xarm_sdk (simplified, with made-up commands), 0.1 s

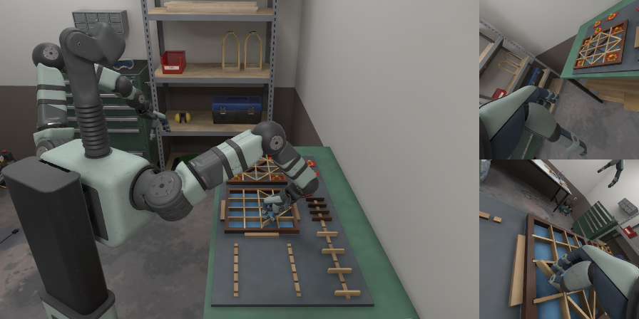R 453 -323 50, -10 3 -99, 21 98 1, 2, tips 13 31 105, 19 46 106, 6 46 105, -8 35 48. L 483 183 253, 0 0 -100, -100 0 0, 81, tips 13 10 103, 18 -89 104, 3 -89 105, -11 -90 102. Base. Camera -457 -706 834, 76 43 -48, 49 -87 1
right.set_servo_cartesian([453.0, -323.3, 50.0, 179.4, -6.1, 167.7])
right.set_gripper_position(21)
right.move_thumb(12.7, 31.3, 104.8)
right.move_index(19.4, 46.3, 105.5)
right.move_middle(5.7, 45.6, 105.4)
right.move_ring(-8.3, 35.5, 48.1)
left.set_servo_cartesian([482.7, 183.4, 253.2, 179.9, 0.1, -90.0])
left.set_gripper_position(850)
left.move_thumb(12.6, 10.3, 103.3)
left.move_index(17.8, -89.0, 104.3)
left.move_middle(3.4, -89.5, 105.3)
left.move_ring(-10.6, -90.1, 102.1)
base.move(0.0, 0.0, 0.0)

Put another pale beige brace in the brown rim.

right.set_servo_cartesian([454.1, -323.6, 47.7, 180.0, -2.6, 167.7])
right.set_gripper_position(0)
right.move_thumb(13.8, 39.3, 101.7)
right.move_index(19.1, 42.5, 103.8)
right.move_middle(5.1, 41.8, 103.3)
right.move_ring(-8.3, 35.5, 48.0)
left.set_servo_cartesian([482.6, 183.3, 253.4, 179.9, 0.0, -90.0])
base.move(0.0, 0.1, 0.0)
